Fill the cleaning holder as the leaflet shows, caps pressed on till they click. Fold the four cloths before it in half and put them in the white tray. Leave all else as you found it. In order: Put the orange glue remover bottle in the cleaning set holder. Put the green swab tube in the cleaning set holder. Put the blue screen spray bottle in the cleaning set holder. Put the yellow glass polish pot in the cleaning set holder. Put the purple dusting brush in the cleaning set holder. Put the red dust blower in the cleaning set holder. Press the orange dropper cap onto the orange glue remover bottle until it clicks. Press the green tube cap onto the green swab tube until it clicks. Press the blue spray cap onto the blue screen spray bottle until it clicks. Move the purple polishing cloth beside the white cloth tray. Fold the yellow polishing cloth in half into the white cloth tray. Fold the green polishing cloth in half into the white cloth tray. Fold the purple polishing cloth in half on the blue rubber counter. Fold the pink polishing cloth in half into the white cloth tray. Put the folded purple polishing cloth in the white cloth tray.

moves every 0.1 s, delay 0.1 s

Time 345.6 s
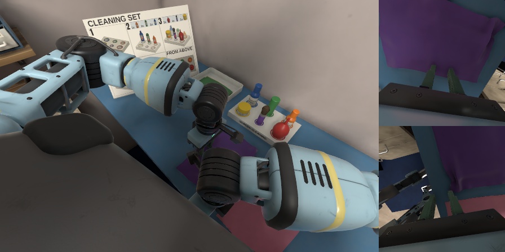C551 R517621277500600500573500569031e590556254 L517621320500600500428500431030e444553341 E536552

R523491498 L511491485
R534491498 L517490479500501500503
R544492497500501500500e534487475 L521490473
R549493496 L524491470500501500500
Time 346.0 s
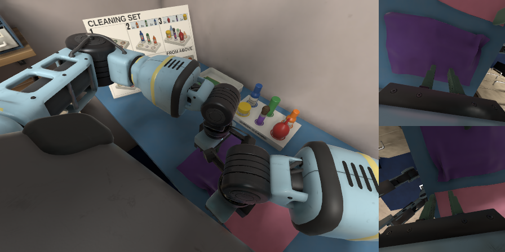C551 R526618277500600500573500569031e598553249 L522617314500600500427500431030e450552341 E536552

R551493494500501500500 L526492469500502500500
R550494493500502500500 L526493470e537498493
R544496493 L525495473500501500500e535497492
R537497492499501499500 L524497478
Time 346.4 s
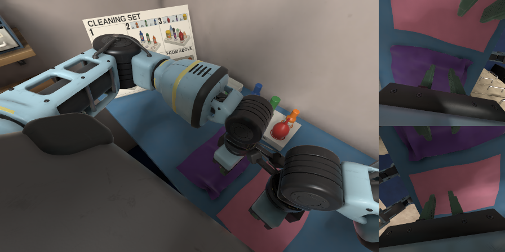C551 R550614274499600500575500567031e613549234 L534613299500600500426500433033e465552339 E536552

R528500491 L521500484500501500500
R521502491 L519502488
R517505491500501500500 L517505491
R515507491e508499484 L516507492500501500500
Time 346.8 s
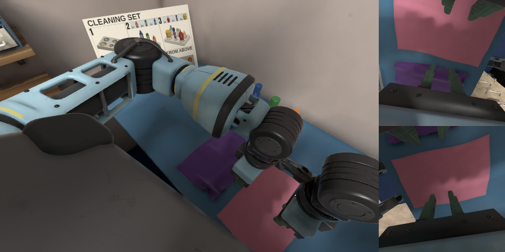C551 R562614270500600500575500566031e620547222 L543613292500600500425500434033e477552335 E536552

R514510491 L514510492
R512511493 L512512493
R509511494500501500500 L509511495
R506509496 L506509496500501499500
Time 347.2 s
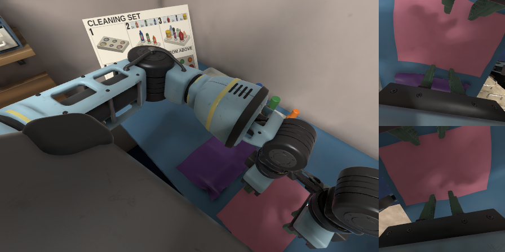C551 R567618266500600500576500565031e623548216 L548618289499600500425500434033e484555331 E536552

R503507497 L504507497
R502504498 L502505499
R501502500 L501502500
hold
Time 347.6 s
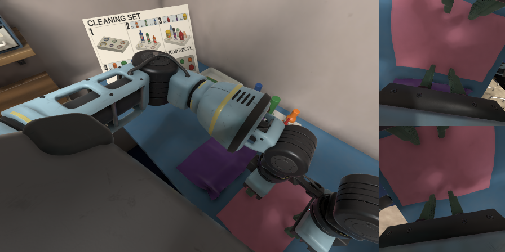C551 R569621265500600500576500565031e624550213 L550620288500600500424500435033e485557330 E536552

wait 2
R500501500 L500501500
R500503500 L500503500
R500505500 L500506500
R500507500 L500507500
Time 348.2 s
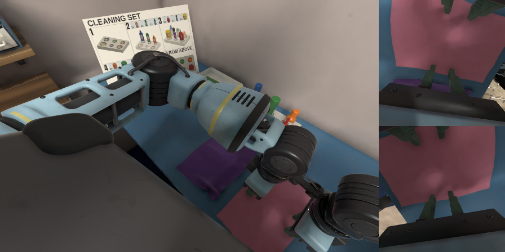C551 R569622265500600500576500565031e624550213 L550621288500600500424500435033e485557330 E536552

R501508500 L500507500
R501507500 L500507500
R500505500 L500506500
R500504500 L500505500
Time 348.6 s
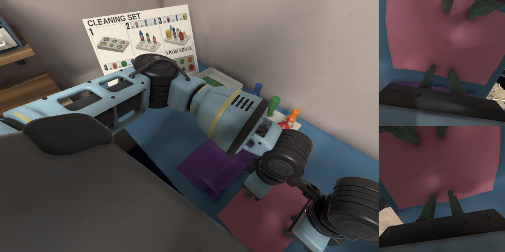C551 R569625265500600500576500565031e624552213 L550624288500600500424500435033e485559330 E536552

R500503501 L500503500500500500497
L500503500500500500508
R500503500
hold
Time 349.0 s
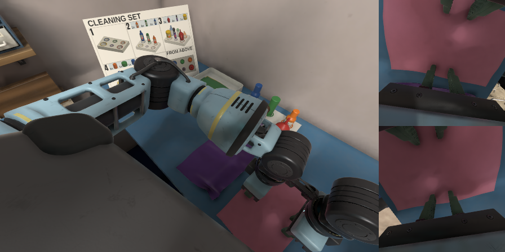C551 R569626265500600500576500565031e624552214 L550625288500600500424500435031e486559330 E536552

hold
hold
L500503500500500500500
hold
hold
R500503500500500500496 L500503500500500500496
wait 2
R501503501
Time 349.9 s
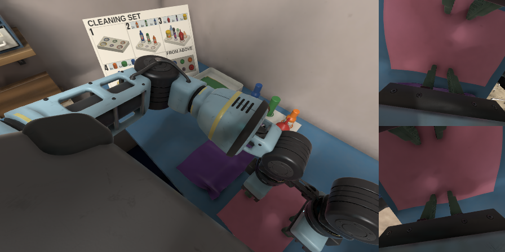C551 R569626265500600500576500565027e624552214 L550625288500600500424500435027e486559330 E536552

R501503501500500500495 L500503501500500500495
hold
hold
hold
R501503500500500500495 L501503501500500499496
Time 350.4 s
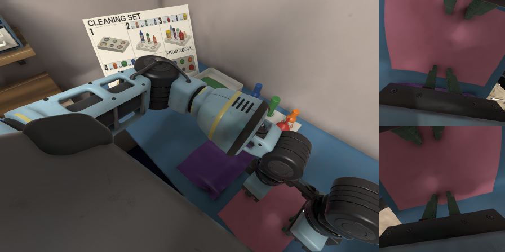C551 R569626265500600499576500565023e624552214 L550625288500600500424500435023e486559330 E536552

hold
L500503501500500500500
hold
R501503500501500500496 L501503501500500500495
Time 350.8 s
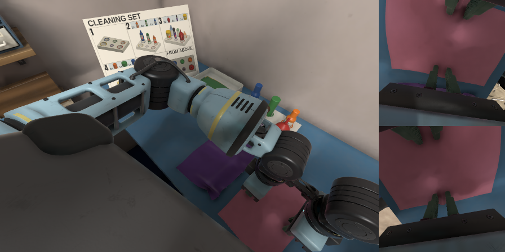C551 R569626265500600499576500565019e624552214 L550625288500600500424500435019e486559330 E536552

hold
hold
hold
R501503500499500500495 L500503501500500500496
hold
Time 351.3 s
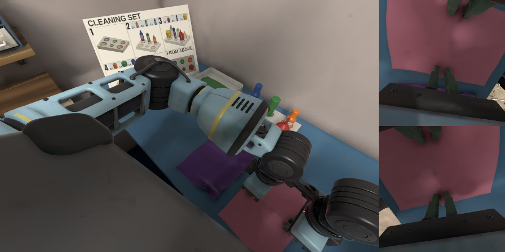C551 R569626265500600500576500565015e624552214 L550625288500600500424500435015e486559330 E536552

hold
hold
R500503500500500500497 L500503500500500500497
hold
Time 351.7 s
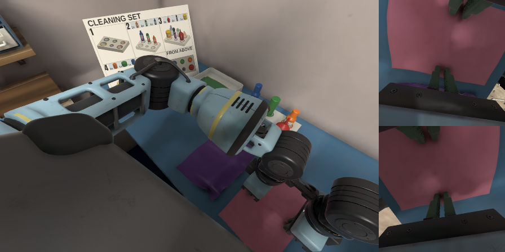C551 R569626266500600500576500565006e624552214 L550625288500600500424500435007e486559330 E536552

hold
hold
R500503499500500500497 L500503501500500500497
hold
R500503499499500500504 L500503501500500500507
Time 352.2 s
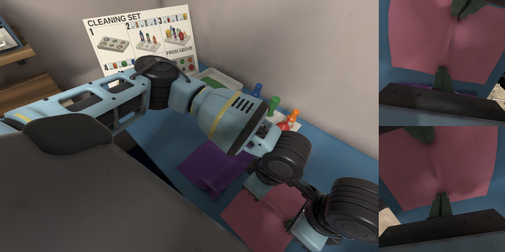C551 R569625266500600501576500565002e624552214 L550625288500600500424500435000e486559329 E536552

hold
hold
R500500500500500500500 L500500500
hold
hold
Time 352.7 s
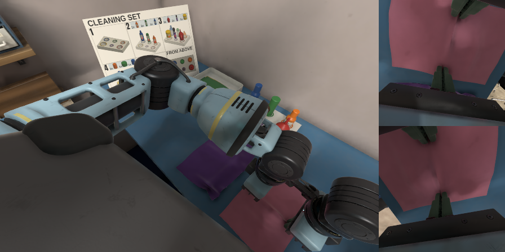C551 R569625266500600500576500565003e624552214 L550624288500600500424500435004e486559329 E536552

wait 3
R500501500500500500495 L500499500
L500498500
L500497500500500500504
L500497500
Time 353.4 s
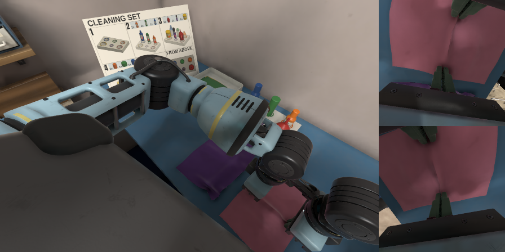C551 R569625266500600500576500565002e624552214 L550624288500600500424500435006e486559329 E536552

L500497500500500500512
L500498500
L500498501500500500510
hold
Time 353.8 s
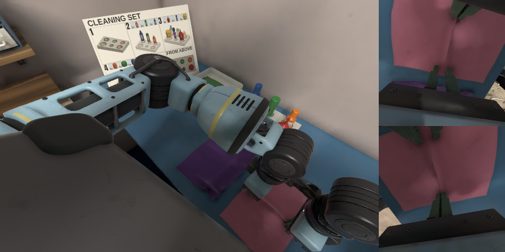C551 R569625266500600500576500565002e624552214 L550623288500600500424500435025e486558330 E536552

L501499500500500500504
hold
hold
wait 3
L499501500500500500503
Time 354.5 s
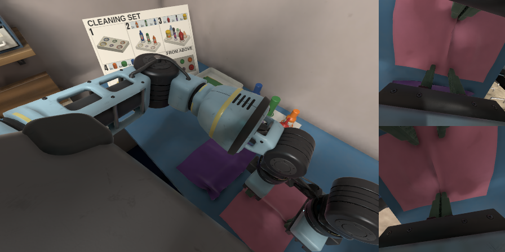C551 R569625266500600500576500565002e624552214 L550622288500600500424500435032e486558330 E536552

L499501499
L500502499
L500502499
L500502500
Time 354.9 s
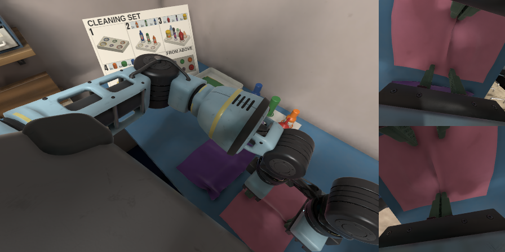C551 R569625266500600500576500565002e624552214 L550623288500600500424500435035e486558330 E536552

L500503500
L500503500
L500503500
L500503500
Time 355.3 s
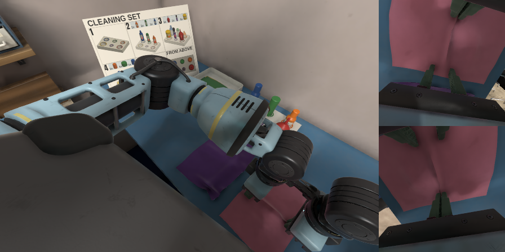C551 R569625266500600500576500565002e624552214 L550624288500600500424500435035e486559329 E536552

L500503500
L500503500
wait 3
L500503500500500500495
hold
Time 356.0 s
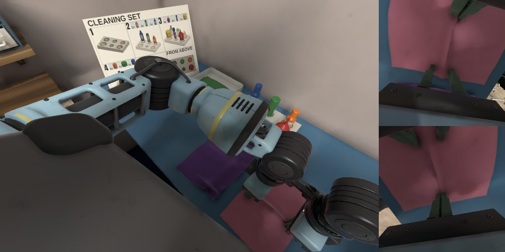C551 R569625266500600500576500565002e624552214 L550625288500600500424500435035e486560329 E536552

hold
hold
L500503500500500500495
hold
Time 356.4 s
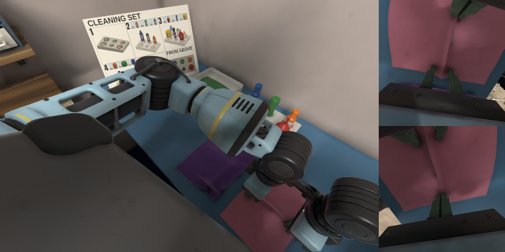C551 R569625266500600500576500565002e624552214 L550625288500600500424500435031e486560329 E536552

hold
hold
L500503500500500500495
hold
hold
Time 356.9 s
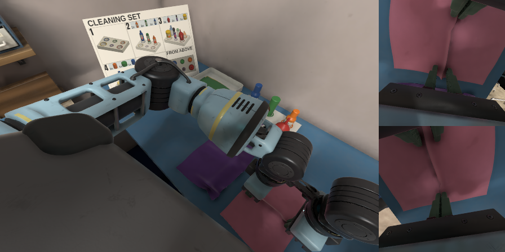C551 R569625266500600500576500565002e624552214 L550625288499600500424500435022e486560329 E536552

hold
L500503500500500500494
hold
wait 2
L500503501500500500496
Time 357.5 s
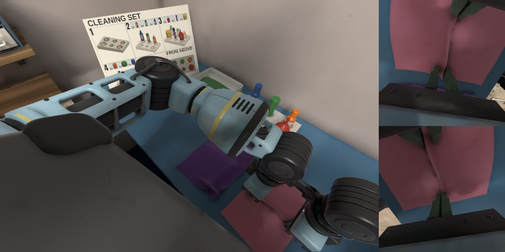C551 R569625266500600500576500565002e624552214 L550625288499600500424500435017e486559329 E536552

hold
hold
hold
L500503500500500500496
hold
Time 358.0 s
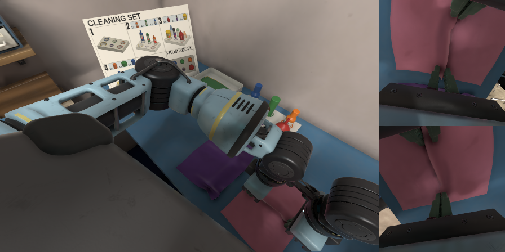C551 R569625266500600500576500565002e624552214 L550625288499600500424500435009e486559329 E536552

hold
hold
L500503501500500500497
hold
L501503501500500499504
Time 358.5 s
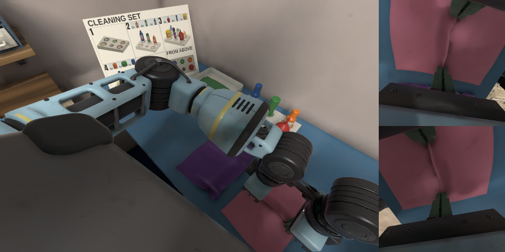C551 R569625266500600500576500565002e624552214 L550625288499600500424500435003e486560329 E536552

hold
L500503501500500500495
hold
hold
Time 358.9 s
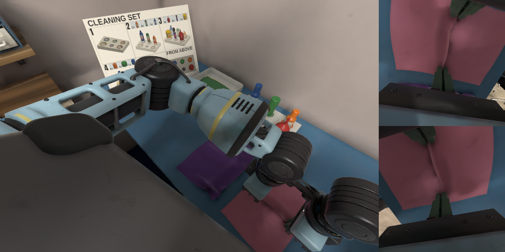C551 R569625266500600500576500565002e624552214 L550625288500600500424500435002e486560329 E536552

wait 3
R500500500 L501502501
R500499500 L501500501
R501496500 L500497501
R500493500 L500493500
R500490500 L500489499
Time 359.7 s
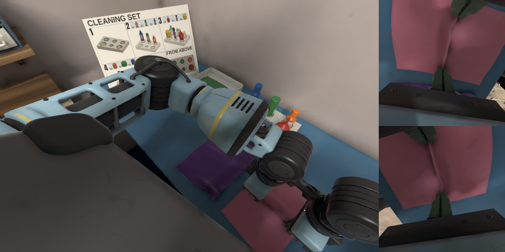C551 R569624266500600500576500565002e624552214 L550624288500600500424500435002e486559329 E536552

R500487500 L500486500
R500485500 L500485500499500500500
R500484500 L500484500
R500483500 L500482500
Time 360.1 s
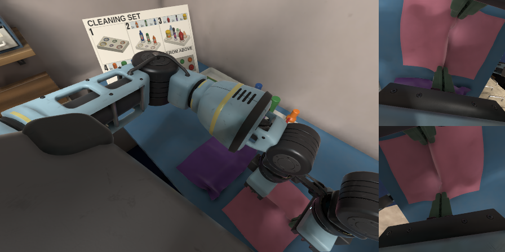C551 R569618266500600500576500565002e624549213 L550618288500600500424500435002e485557330 E536552

R500482501 L500482500
R500481501 L500481500
R500480500499500500500 L500479501e500486502
R499479500 L499479501e500485502
